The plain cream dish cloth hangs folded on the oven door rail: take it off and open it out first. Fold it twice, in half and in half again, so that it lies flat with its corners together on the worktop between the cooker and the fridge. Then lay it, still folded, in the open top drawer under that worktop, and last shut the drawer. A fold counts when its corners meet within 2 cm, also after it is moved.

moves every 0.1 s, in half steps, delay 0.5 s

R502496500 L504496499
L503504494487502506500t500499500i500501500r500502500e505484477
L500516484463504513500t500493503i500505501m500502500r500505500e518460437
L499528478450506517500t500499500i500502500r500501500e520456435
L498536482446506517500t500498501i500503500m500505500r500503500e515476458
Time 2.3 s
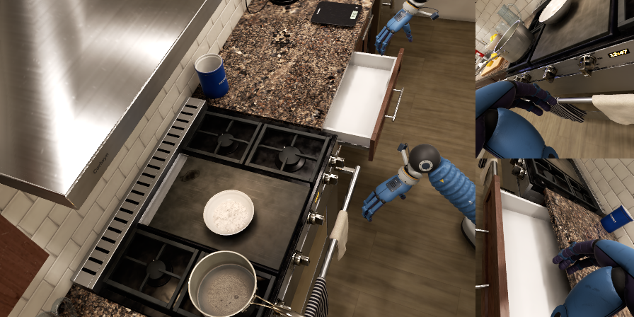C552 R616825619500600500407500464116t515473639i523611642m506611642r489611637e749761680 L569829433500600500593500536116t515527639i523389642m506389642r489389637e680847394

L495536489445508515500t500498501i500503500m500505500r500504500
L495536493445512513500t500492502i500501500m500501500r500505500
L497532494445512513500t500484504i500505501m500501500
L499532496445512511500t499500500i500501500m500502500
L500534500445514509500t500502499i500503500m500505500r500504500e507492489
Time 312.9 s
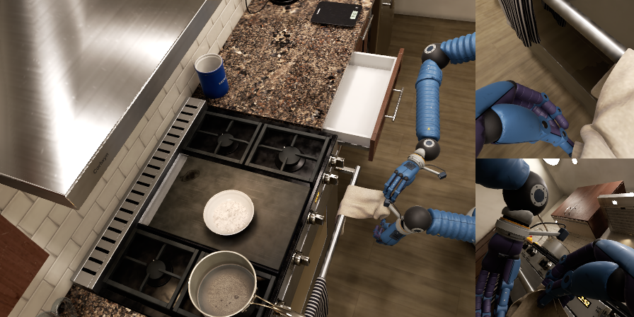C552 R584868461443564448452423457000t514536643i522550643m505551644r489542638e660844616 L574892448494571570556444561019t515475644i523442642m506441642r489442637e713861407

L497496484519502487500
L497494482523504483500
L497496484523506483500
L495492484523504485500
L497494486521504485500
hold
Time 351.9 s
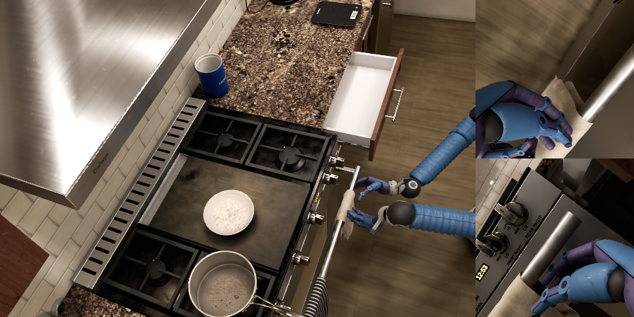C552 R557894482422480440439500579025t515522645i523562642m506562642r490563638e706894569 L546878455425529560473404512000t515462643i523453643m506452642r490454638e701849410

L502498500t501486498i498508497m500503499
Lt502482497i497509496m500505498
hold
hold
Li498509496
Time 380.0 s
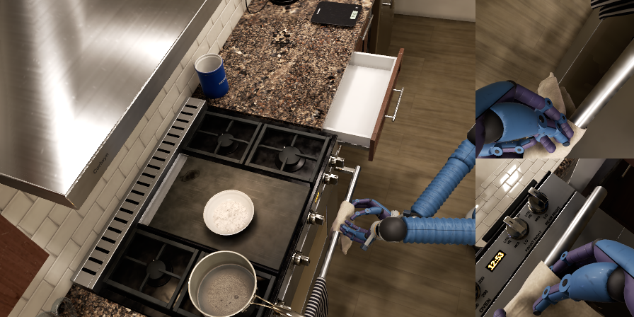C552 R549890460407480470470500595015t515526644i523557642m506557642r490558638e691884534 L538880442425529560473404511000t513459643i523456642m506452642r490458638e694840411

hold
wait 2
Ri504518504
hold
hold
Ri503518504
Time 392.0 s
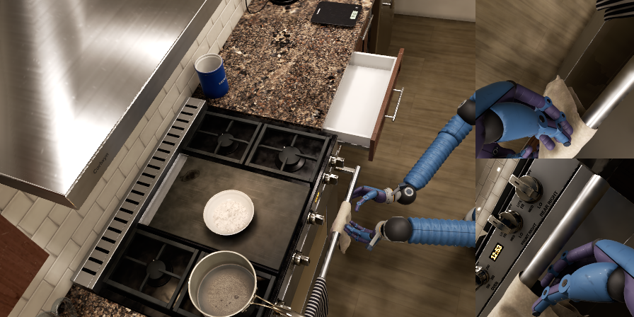C552 R552894470429480433431500573020t515524644i523559642m506559642r490560638e693888570 L541880442425529560473405512000t514460643i524453643m506451643r490454638e698845408

Lt501484497i498509497m500506497
Lt502483496i497509496
Lt502483497i497509496m500507497
hold
Lt503484497i496509496
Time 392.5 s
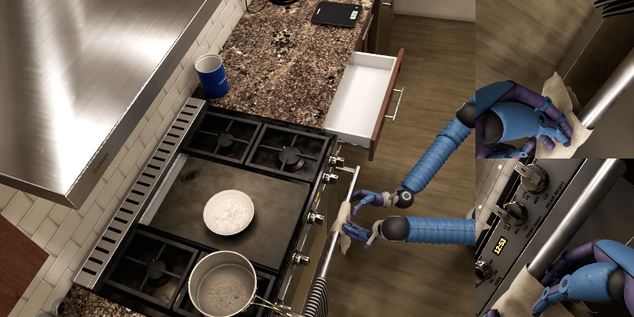C552 R549894466429480433431500573020t515524644i523559642m506559642r490560638e690886565 L540881443425529560473404512000t514460643i524454642m506451643r490454638e696843410

R502496498 Lm500508496
hold
hold
hold
hold
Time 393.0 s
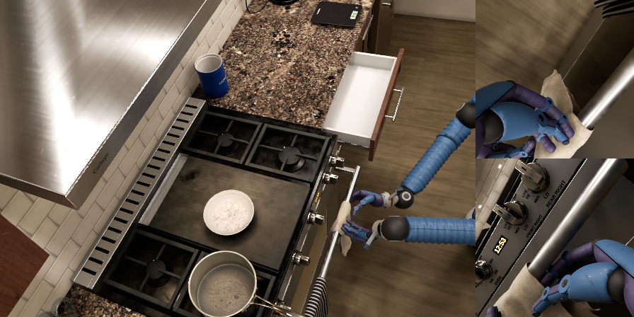C552 R549894466429480433431500573020t515524644i523559642m506559642r490560638e690886565 L539881443425529560473404512000t514457642i525457642m506451643r490458638e696843410

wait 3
R500496494
R497496490t500501500i500499500m500498500r500498500
Rm500499500r500497500
R502496498t500508500i499496499m500498499
Rt500502500i500498500m500499500
Rt500505500i500497499m500498499
Rt500498500i500500501m500499501
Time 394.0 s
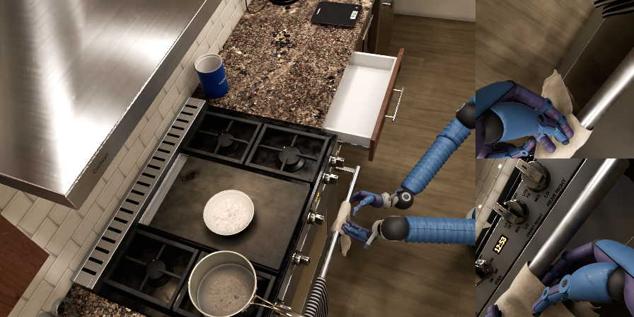C552 R549894465429480433431500573019t515524644i523559642m506559642r490560638e690886564 L539881443425529560473404512000t513457642i523457642m506451643r490458638e696843410

Rt500500499r500498500
Rt500500499
Rt500508500i500497499m500498499r500498500
Rt500501500i500499499m500499499
Rt500501500i500499500m500498500r500498500
R504496502i500501501m500500501r500497500
Rt500504500i500498500m500499500r500496500
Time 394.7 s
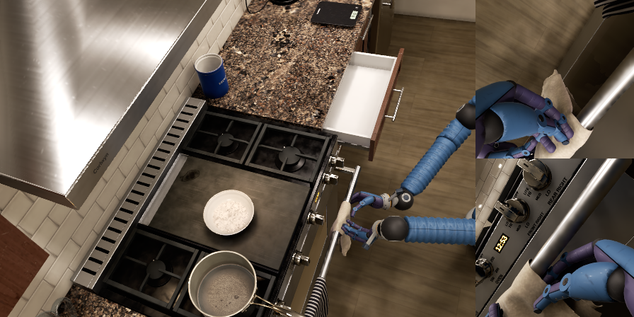C552 R548894464429480433431500573012t515529644i523556642m506556642r490556638e689886563 L539881443425529560473404512000t513457642i523457642m506451643r490458638e696843410

Rt500501500i500499500m500498500r500499500
R504494500t500503499i500496500m500495500r500496500
Rt500503499i500496500m500495500r500495500
Rt500504499i500495500m500495500r500494500
Rt500505499i500495500m500494500r500494500
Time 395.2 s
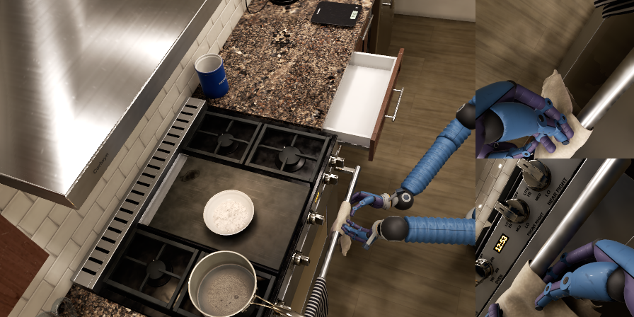C552 R549894465429480433431500573007t515532644i523555642m506554642r490552638e689886564 L539881443425529560473404512000t513457642i523457642m506451643r490458638e696843410

R502496500i500494499r500495500
Rt500501500i500493499m500493499
Ri499495499m500498498
Rt500508499i498494497m500496497
Rt501517498i497492495m499494496
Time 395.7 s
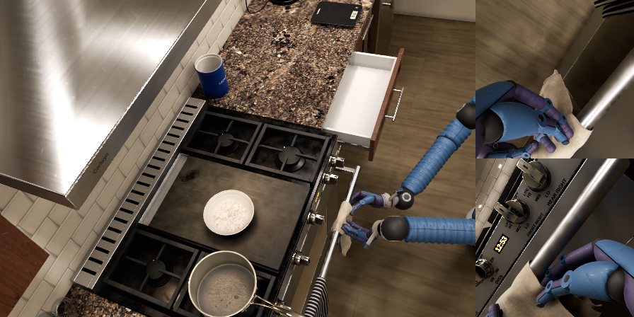C552 R549894465429480433431500573000t515536643i523550643m506549643r490546638e690886564 L539881443425529560473404512000t513457642i523457642m506451643r490458638e696843410

R506494494500504500500t501523497i497489494m499492496
R515490487500510500500
R521488481500514500500
R519488477500514500500 L502496498
R511490477500514500500
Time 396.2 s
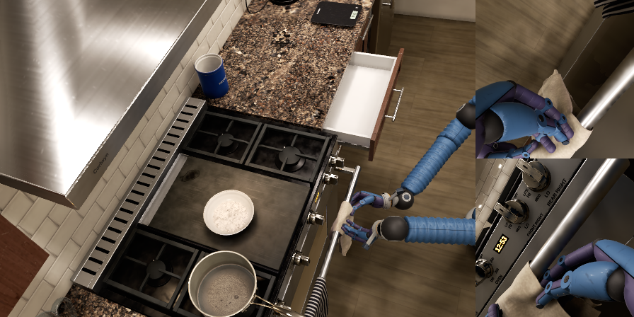C552 R549894465429480433431500573000t515535643i524548643m506547643r490542638e690886564 L539881443425529560473404512000t513457642i523457642m506451643r490458638e696843410

R505492478500514500500
R501492478500512502500
R499492478500512502500e488488459
R499494484500510500500 L502496502
hold
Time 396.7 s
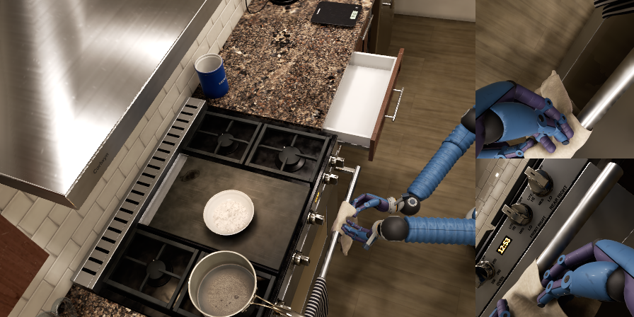C552 R552892462423481439438500578000t514537643i524547643m506547643r490542638e693888558 L539881443425529560473404512000t513457642i523457642m506451643r490458638e696843410

hold
hold
hold
hold
R502496500 L502496500
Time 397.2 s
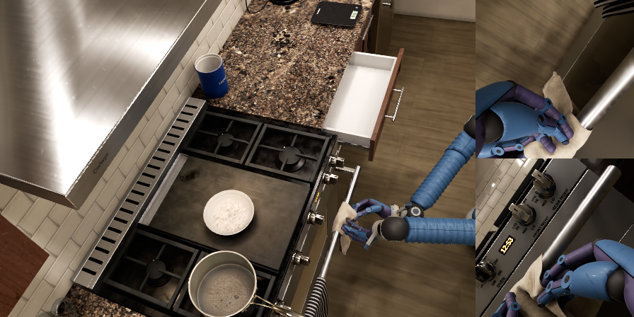C552 R551891457417480448447500585000t514537643i524547643m506547643r490542638e693887547 L539881443425529560473404512000t513457642i523457642m506451643r490458638e696843410

hold
hold
hold
hold
hold
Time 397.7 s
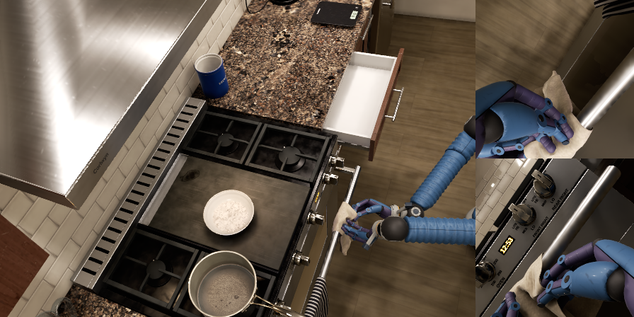C552 R551891457417480448447500585000t514537643i524547643m506547643r490542638e693887547 L539881443425529560473404512000t513457642i523457642m506451643r490458638e696843410

hold
hold
hold
hold
hold
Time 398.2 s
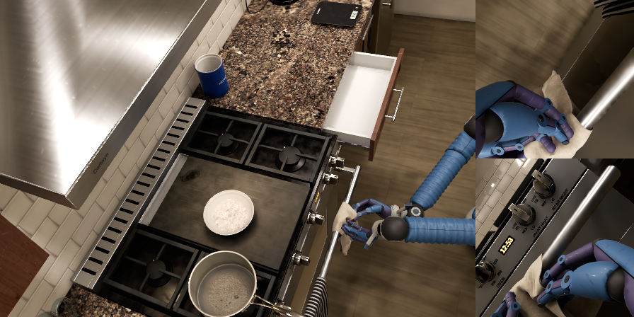C552 R551891457417480448447500585000t514537643i524547643m506547643r490542638e693887547 L539881443425529560473404512000t513457642i523457642m506451643r490458638e696843410

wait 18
R504486500497504484500
R506476502494506470500e529512476
R510470499494508464500e515506485
R506470502494510464500e486494501
R504470500494510464500e466484506
R500472500496510464500e458476502
R498472496496512464500e467476478
R496472494496514464500e478480453
R494474492496514466500
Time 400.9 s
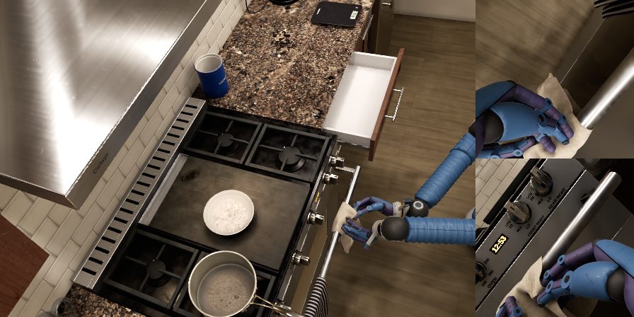C552 R552889457413491451451510586000t514537643i524547643m506547643r490542638e697889545 L539881443425529560473404512000t513457642i523457642m506451643r490458638e696843410

R492474494498512468500
R498482496499508480500
hold
hold
hold
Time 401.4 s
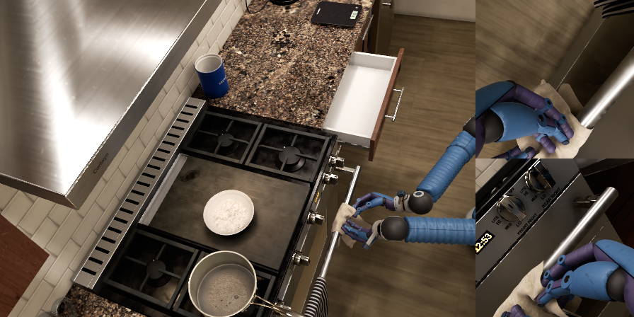C552 R552884457410522462469529590000t514537644i524547643m506547643r490542638e690884542 L539881443425529560473404512000t513457642i523457642m506451643r490458638e696843410

R500496500
hold
hold
hold
hold
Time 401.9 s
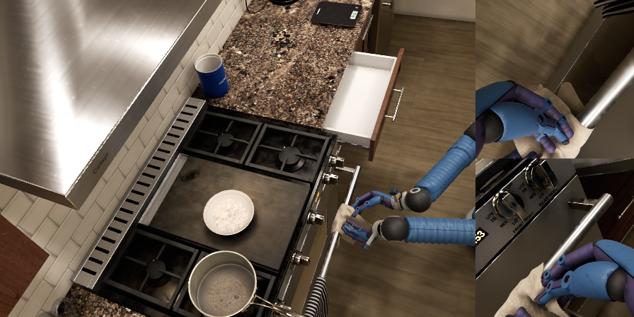C552 R551882457413535467479535591000t514537644i524547643m506547643r490542638e688882535 L539881443425529560473404512000t513457642i523457642m506451643r490458638e696843410

hold
hold
hold
hold
hold
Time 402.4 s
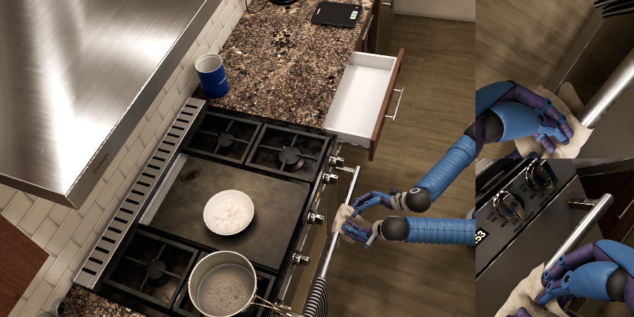C552 R550882456412535467479534591000t514537644i524547643m506547643r490542638e688882534 L539881443425529560473404512000t513457642i523457642m506451643r490458638e696843410

R494494502502508494500
R484494505505514488500
R484494503505512490500
R490498503502506494500
R492502504
R492502504500502500500
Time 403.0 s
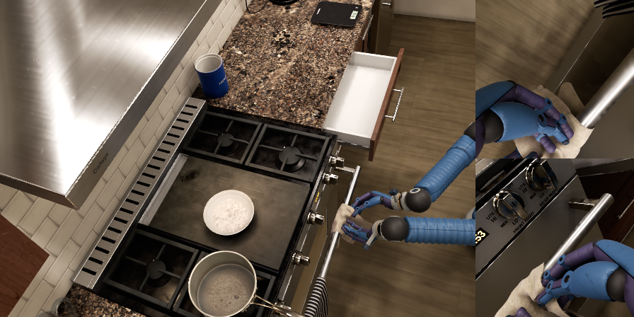C552 R550882456412535467479534591000t514537644i524547643m506547643r490542638e688882534 L539881443425529560473404512000t513457642i523457642m506451643r490458638e696843410

R494502504
R494502504
R494502504
R494502504
hold
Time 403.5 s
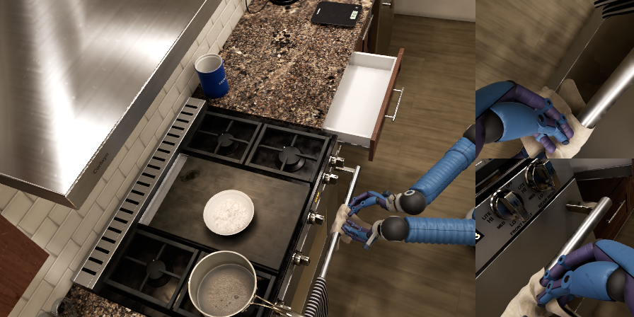C552 R547882458413542474488533594000t514537644i524547643m506547643r490542638e684878529 L539881443425529560473404512000t513457642i523457642m506451643r490458638e696843410

hold
hold
L500496496
L495496490
L495496488
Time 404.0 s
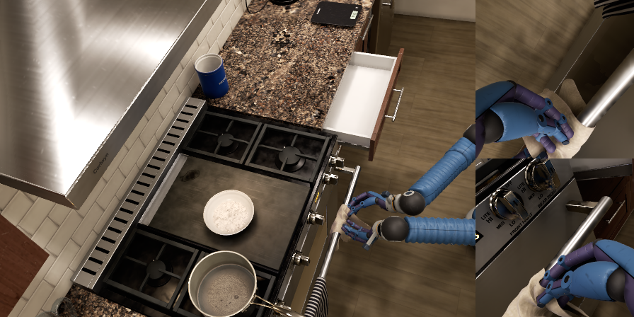C552 R547883458412541475489533594000t514537644i523546642m506546643r490542638e684878528 L539881443425529560473404511000t513457642i523457642m506451643r490458638e696843410

L495498488
L497498488
L497496490
L498498494
hold
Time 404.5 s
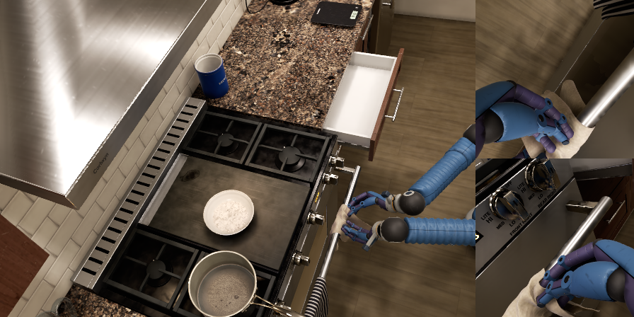C552 R547883458412541475489533594000t514537644i523546642m505546643r490542638e684878529 L539881442425528560473404511000t513457642i523457642m506451643r490458638e695842410

hold
hold
hold
hold
L500498502
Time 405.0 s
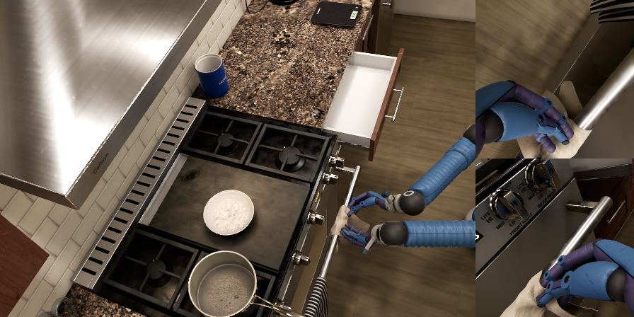C552 R547883458412541475489533594000t514537644i523546642m505546643r490542638e684878528 L538881439425529560473404511000t513457642i523457642m506451643r490458638e694840410

L500500502
hold
hold
hold
hold
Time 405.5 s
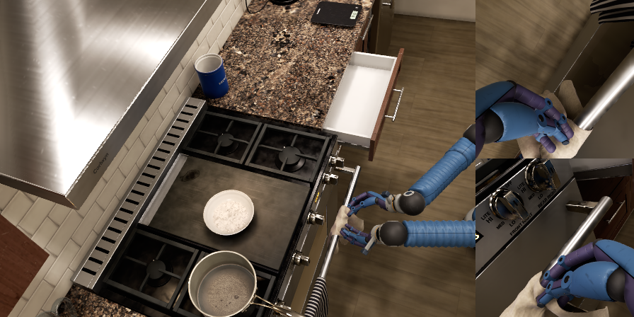C552 R547883458412541475489533594000t514537644i523546642m505546643r490542638e684878528 L538881439425529560473404511000t513457642i523457642m506451643r490458638e694840410

hold
hold
hold
hold
hold
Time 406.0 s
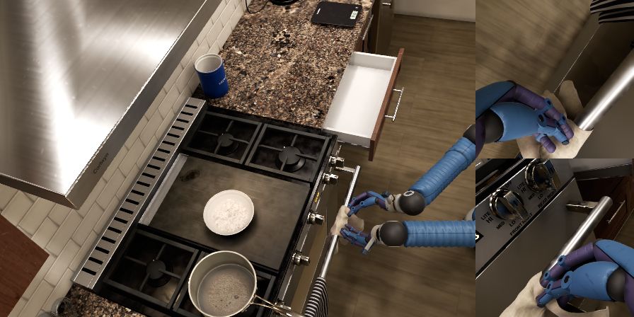C552 R547883458412541475489533594000t514537644i523546642m505546643r490542638e684877528 L538882439425529560473404511000t513457642i523457642m506451643r490458638e694840411

hold
hold
hold
L498496498
L496496492
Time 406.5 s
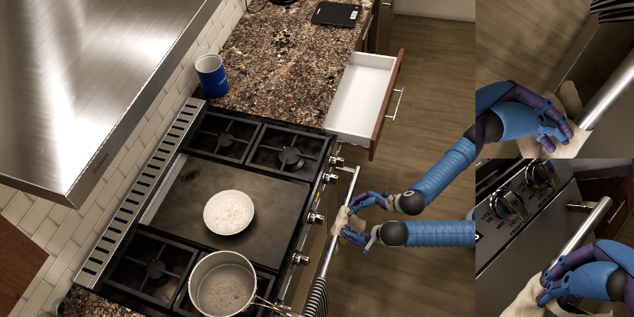C552 R547883458412541475489533594000t514537644i523546642m505546643r490542638e684877528 L538882439425528560473404511000t513457642i523458642m506451643r490458638e694840411

L495498488
L495498488
hold
R494502504
hold
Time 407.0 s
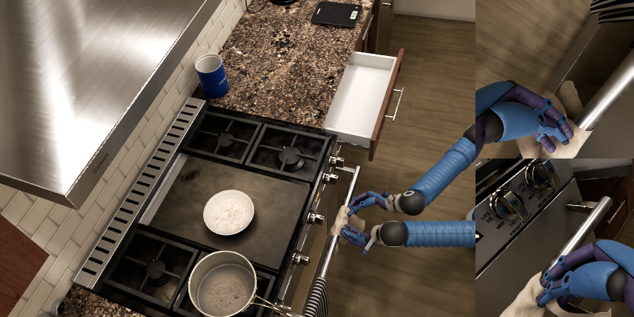C552 R547883458412541475489533594000t514537644i523546642m505546643r490542638e684878528 L537882439425529560473404511000t513457642i523457642m506451643r490458638e694840411

hold
hold
hold
hold
hold
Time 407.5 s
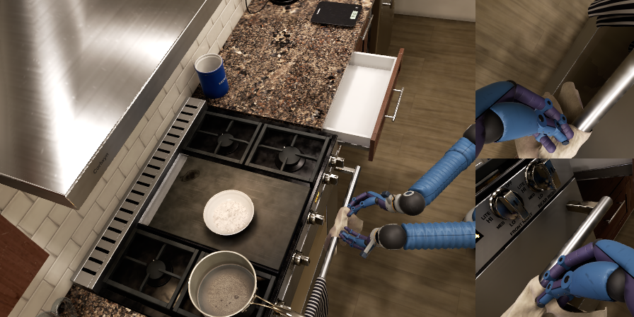C552 R546883458412541475489533594000t514537644i523546642m505546643r490542638e684877528 L536882436425529560473404512000t513457642i523458642m506451643r490458638e693838411

hold
hold
hold
hold
hold
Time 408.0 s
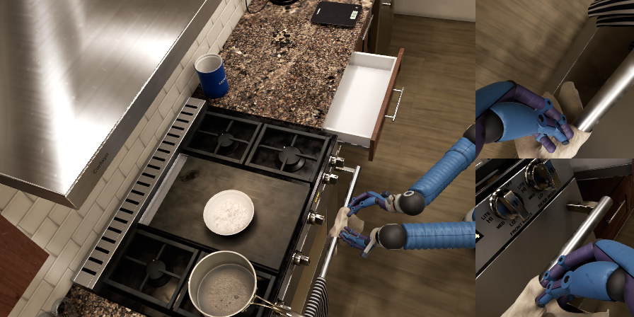C552 R546883458412541475489533594000t514537644i523546642m505546643r490542638e684877528 L536882436425529560473404512000t513457642i523458642m506451643r490458638e693838411

hold
R502498500
R508494496500498500500
R512496493500494508500
R514500497501492518500e508512530
R510510501503488526500
R508516502504482532500
R508520504502480534500
R508518504502482534500 L500496502
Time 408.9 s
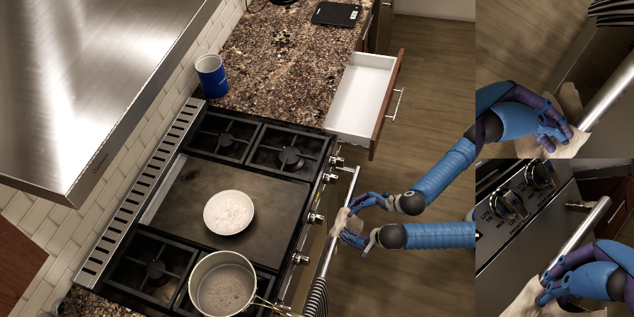C552 R547883458413542475489533594000t514537644i524546642m506546643r490542638e685878528 L536882436425529560473404512000t513457642i523458642m506451643r490458638e693838410

R504518502502482534500
R502522504504480534500
R498524506504478532500e483496551
R494526506504478532500
R492526508506478532500
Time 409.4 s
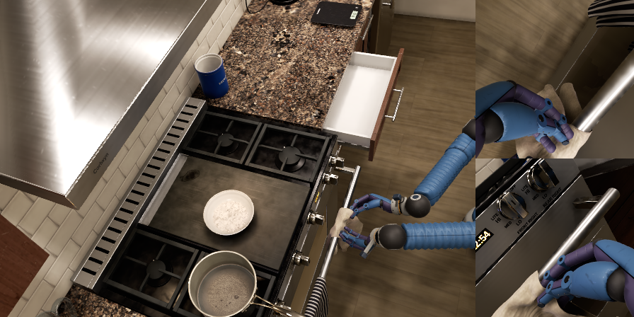C552 R549885457409521464470526592000t514537644i524546642m506547643r490542638e688883541 L536882436425529560473404512000t513457642i523458642m506451643r490458638e693838410

R494524506505480528500
R496514504503488518500 L502496500
hold
R502496500500498500500
R502494500
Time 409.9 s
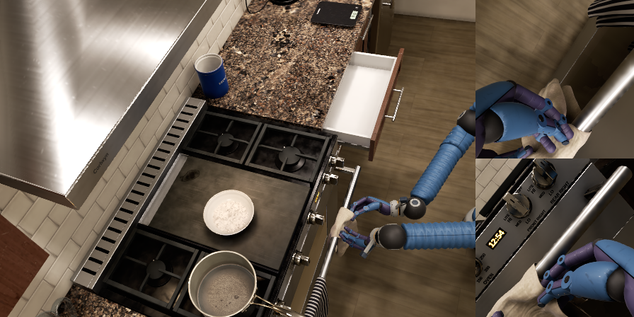C552 R549890457415495448448510585000t514537644i524546642m506547643r490542638e686884554 L536882436425529560473404512000t513457642i523458642m506451643r490458638e693838411

hold
R502496500 L500496502
hold
hold
R502496498
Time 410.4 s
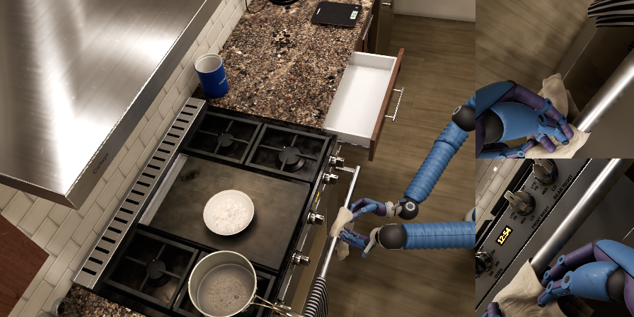C552 R548894457422485440439500579000t514538644i524546642m506547644r490542638e683882559 L536882436425529560473404512000t513457642i523458642m506451643r490458638e693838410

R504496496t503516498i497492496m500493496r500501500
R506496494t502505499i499499498m500499497r500506500
R506496494t501499500i500501500m500500498r500507500
R504496494t501493501i500504500m500504499r500509500
R504496496t501496501i499500500m501500499r500503500
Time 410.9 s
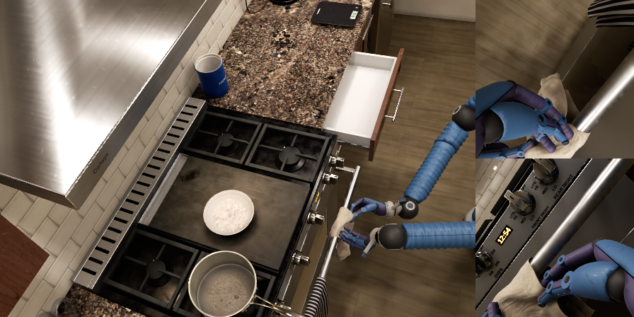C552 R548894457422485440439501579000t514538644i524546642m506547644r490542638e683882559 L536882436425529560473404512000t513457642i523458642m506451643r490458638e693838411

R506496496t501494500i499504499m501503499r500504500
Rt500494500i500506500m500505500r500506500
R508496508t500491500i500509500m500509500r500509500
R511496519t500491500i500508500m500509500r500509500
R511496525t500494500i500505500m500506500
